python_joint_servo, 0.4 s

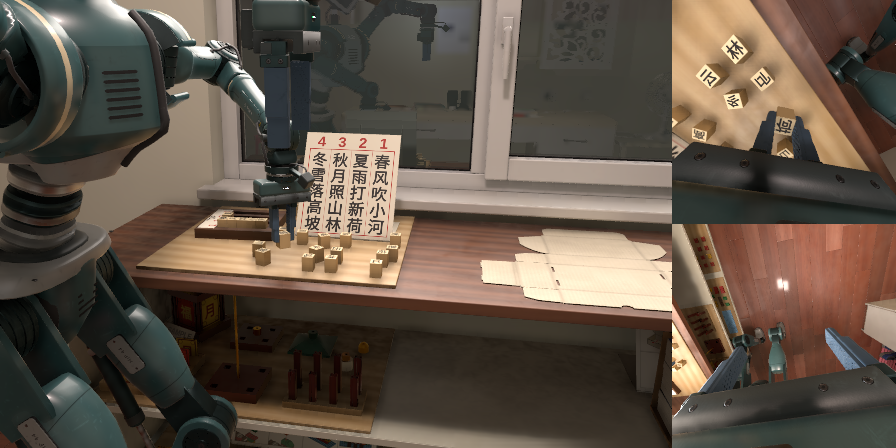R joints -26 134 39 109 -52 82 -140, 401 -262 391, 0 0 -100, 0 -100 0, 110. L joints 79 88 -114 132 -115 65 -6, 265 341 80, 0 -1 -100, -83 -55 1, 23. Torso joints 381. Base. Camera 523 -895 478, -11 95 -28, 99 12 0
right.servo_j([-0.458, 2.339, 0.675, 1.895, -0.907, 1.426, -2.437])
right.gripper.move(0.110)
left.servo_j([1.374, 1.528, -1.986, 2.304, -2.009, 1.131, -0.110])
left.gripper.move(0.023)
torso.move(0.381)
base.move(0.000, 0.000, 0.000)

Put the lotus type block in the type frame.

right.servo_j([-0.456, 2.340, 0.677, 1.891, -0.904, 1.431, -2.439])
left.servo_j([1.411, 1.821, -1.924, 2.285, -1.888, 1.171, -0.165])
left.gripper.move(0.000)
torso.move(0.379)
